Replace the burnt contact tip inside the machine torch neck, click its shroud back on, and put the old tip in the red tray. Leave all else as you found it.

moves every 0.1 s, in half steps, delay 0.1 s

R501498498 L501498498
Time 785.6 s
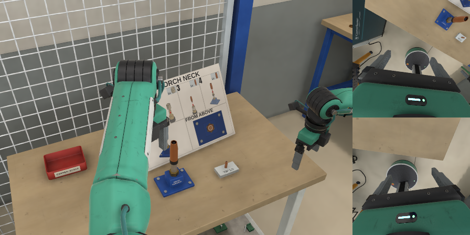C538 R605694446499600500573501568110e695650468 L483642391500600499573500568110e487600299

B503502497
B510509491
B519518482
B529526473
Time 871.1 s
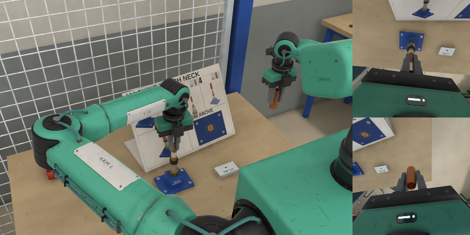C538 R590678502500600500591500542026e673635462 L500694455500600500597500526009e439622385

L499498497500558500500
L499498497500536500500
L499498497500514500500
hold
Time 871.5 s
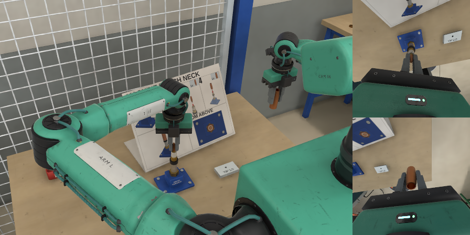C538 R590678502500600500591500542026e673635462 L500694455500600500600500499009e439622386

hold
hold
R480496486 L499498497500500500521
R456494475 L499494497
R433492464 L499476497
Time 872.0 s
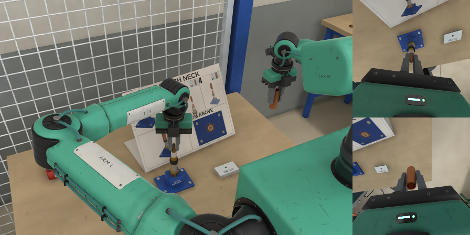C538 R587678501500600500591500542026e671635463 L500694455500600500600500499029e439622386

R419492456 L497456492
R411492450 L485444475
R407492448 L473444454
R404490447 L457460432
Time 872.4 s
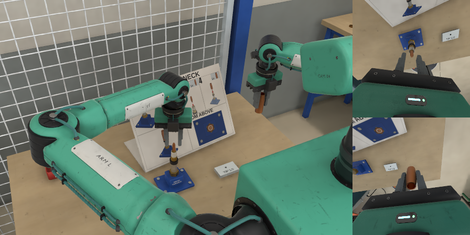C538 R571677493500600500591500542026e657636468 L498685452500600500600500499030e436617381

R404490447 L446478416
R405492447 L441492409500500500500
R406492450 L441496409e452496409
R406492450 L441498409
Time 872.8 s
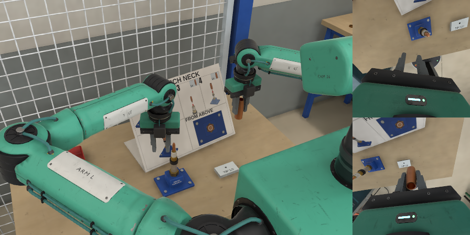C538 R550676482500600500591500542026e639637472 L488681435500600501600500499030e425616363

R407492448 L443498408
R407494448 L444498410
R407492448 L448498417
R408492451 L456500429
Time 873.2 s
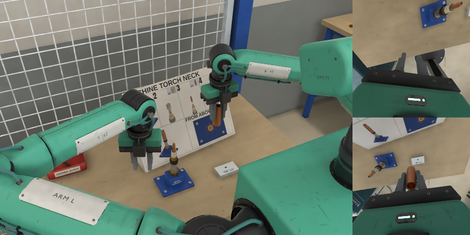C538 R531675471500600500591500542026e620636472 L476681416501600501600499499030e417617341

R410494452 L465500442
R414496453 L477500459
R419498456 L487498472e495496467
R432500462 L495498487
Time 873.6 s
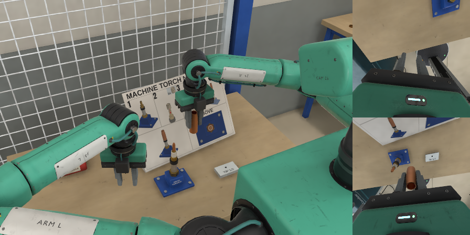C538 R511674461500600500591500542026e600635469 L469681405501600501600499499030e415618329

R444502468
R464506479
R478508485
R493504492
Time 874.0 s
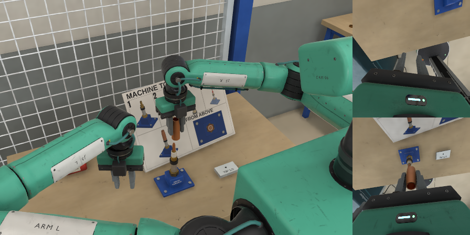C538 R500675456500600500591500542026e591635466 L468681405501600500600499499030e415618328

hold
L503498497
hold
hold
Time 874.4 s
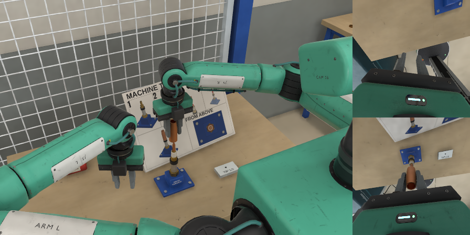C538 R499676455500600500591500542026e591635466 L468681404501600500600499499030e415618328

hold
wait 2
R506498501 L506498501
hold
hold
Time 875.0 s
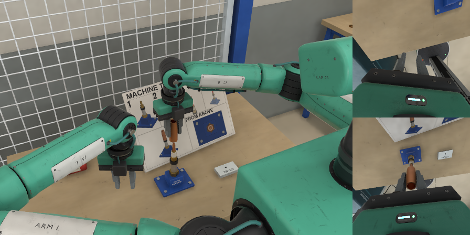C538 R500676455500600500591500542026e591635466 L468681405501600500600499499030e415618329

hold
R503500497
R505510498
R505524498
R505540498
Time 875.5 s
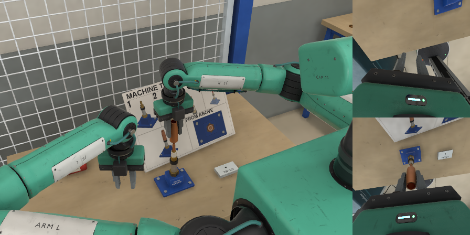C538 R500678455500600500591500542026e592637466 L468681405501600500600499499030e415618329

R503550497
R503548497
R503542497
R503534499
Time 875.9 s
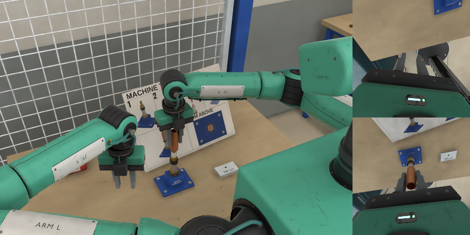C538 R500688455500600500591500542026e593642465 L468681405501600500600499499030e415618329

R503528499
R503522497
R503520497
R503518499
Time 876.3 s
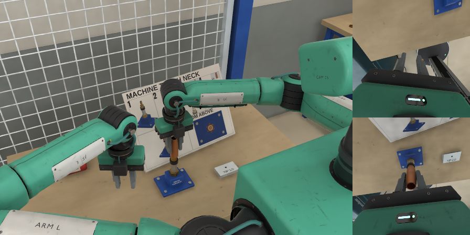C538 R500694455500600500591500542026e593644465 L468681405501600500600499499030e415618329

R504522500
R505522498
R505522498
R505524498
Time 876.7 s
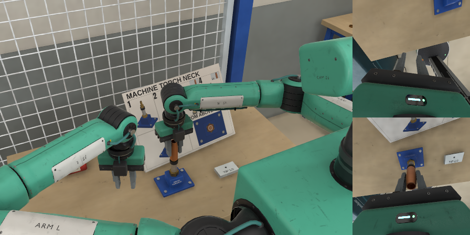C538 R500697455499600500591501542026e593646465 L468681404501600500600499499030e415618329

R505524498
hold
hold
R505512498
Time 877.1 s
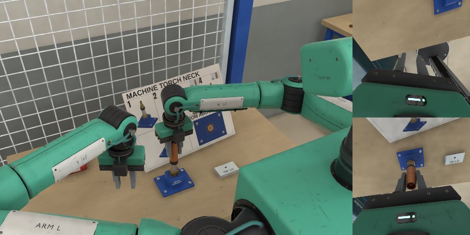C538 R500698455499600500591501542026e593646465 L468681404501600500600499499030e415618329

R505504498
R505498498
R505492498
hold
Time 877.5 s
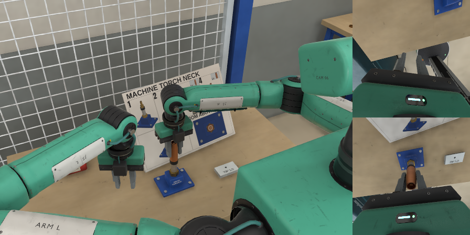C538 R500698455500600500591500542026e593646465 L468681405501600500600499499030e415618329

hold
R503494497
R503498497500500500522
hold
hold
